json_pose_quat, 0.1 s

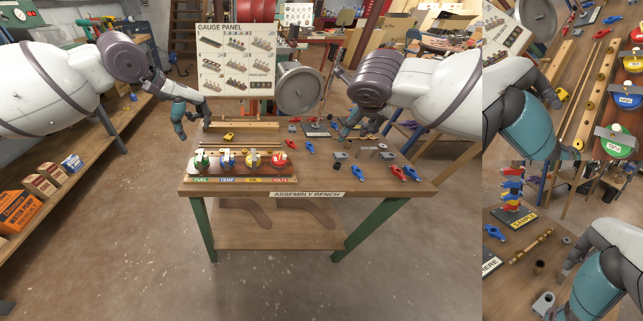R 748 -374 114, 21 5 -98, 28 -96 2, 43, tips 21 15 153, 21 101 155, 9 55 92. L 747 150 135, 1 0 -100, -71 71 -1, 43, tips 21 -14 153, 21 -101 155, 9 -54 93. Base. Head 0 43. Camera 262 0 450, 73 0 -68, 0 -100 0
{"right": {"position": [0.748, -0.374, 0.114], "rotation": [0.008, -0.984, -0.141, -0.109], "gripper": 0.043, "thumb": [0.021, 0.015, 0.153], "index": [0.021, 0.101, 0.155], "middle": [0.009, 0.055, 0.092]}, "left": {"position": [0.747, 0.150, 0.135], "rotation": [0.002, -0.383, 0.924, -0.002], "gripper": 0.043, "thumb": [0.021, -0.014, 0.153], "index": [0.021, -0.101, 0.155], "middle": [0.009, -0.054, 0.093]}, "base": [0.000, 0.000, 0.000], "head": [0.001, 0.750]}

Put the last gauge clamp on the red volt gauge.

{"right": {"position": [0.756, -0.425, 0.112], "rotation": [-0.001, -0.992, -0.059, -0.109], "thumb": [0.021, 0.014, 0.153], "middle": [0.009, 0.055, 0.093]}}
